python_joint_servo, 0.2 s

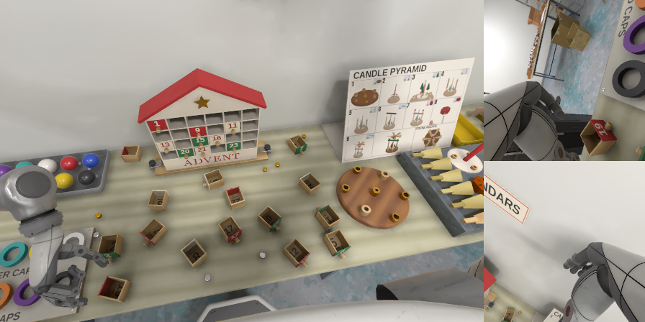R joints 84 76 -31 91 -98 103 -149, 579 -324 581, 0 0 -100, 100 0 0, 104, tips 9 -10 133, 25 112 135, 7 113 135, -11 113 131. L joints 73 78 -117 115 -58 70 -5, 281 288 100, -21 -52 -83, 93 -37 0, 38, tips 12 -13 134, 16 -88 135, 7 -47 80, -11 -43 71. Torso joints 748. Base. Camera 127 -13 659, 59 -11 -80, -18 -98 0
right.servo_j([1.468, 1.332, -0.549, 1.588, -1.716, 1.802, -2.593])
right.gripper.move(0.104)
right.move_thumb(0.009, -0.010, 0.133)
right.move_index(0.025, 0.112, 0.135)
right.move_middle(0.007, 0.113, 0.135)
right.move_ring(-0.011, 0.113, 0.131)
left.servo_j([1.281, 1.357, -2.037, 2.002, -1.013, 1.229, -0.087])
left.gripper.move(0.038)
left.move_thumb(0.012, -0.013, 0.134)
left.move_index(0.016, -0.088, 0.135)
left.move_middle(0.007, -0.047, 0.080)
left.move_ring(-0.011, -0.043, 0.071)
torso.move(0.748)
base.move(0.000, 0.000, 0.000)

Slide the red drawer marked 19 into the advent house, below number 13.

right.servo_j([1.470, 1.331, -0.550, 1.587, -1.716, 1.803, -2.594])
left.servo_j([1.235, 1.315, -2.040, 1.952, -1.024, 1.196, -0.111])
left.move_thumb(0.013, -0.013, 0.134)
left.move_index(0.016, -0.087, 0.135)
